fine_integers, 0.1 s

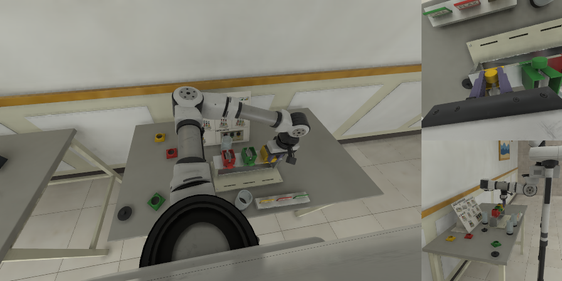R 527 -342 149, 1 -1 -100, 0 100 -1, 25. Base. Head -8 52. Camera 244 -11 709, 61 -9 -79, -15 -99 0
52680,-34232,14899,-45,31365,-82,2524,0,0,0,-1473,9106

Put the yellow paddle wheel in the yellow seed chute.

52680,-34230,13599,-46,31361,-100,1536,-6,-1,0,-1473,9106
